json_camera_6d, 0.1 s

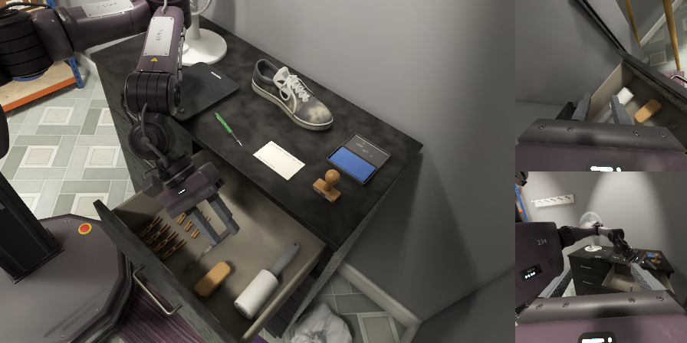R -381 109 358, 32 -67 67, 94 28 -18, 110. L -63 112 622, 57 81 16, -78 47 41, 37. Camera 802, 10 -63 -77
{"right": {"position": [-0.381, 0.109, 0.358], "rotation": [0.067, -0.693, -0.718, 0.944, 0.276, -0.178], "gripper": 0.110}, "left": {"position": [-0.063, 0.112, 0.622], "rotation": [-0.259, 0.362, -0.895, -0.781, 0.466, 0.415], "gripper": 0.037}}

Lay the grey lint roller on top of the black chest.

{"right": {"position": [-0.381, 0.109, 0.358], "rotation": [0.067, -0.693, -0.718, 0.945, 0.276, -0.178], "gripper": 0.110}, "left": {"position": [-0.019, 0.098, 0.641], "rotation": [-0.349, 0.451, -0.822, -0.813, 0.291, 0.505], "gripper": 0.037}}
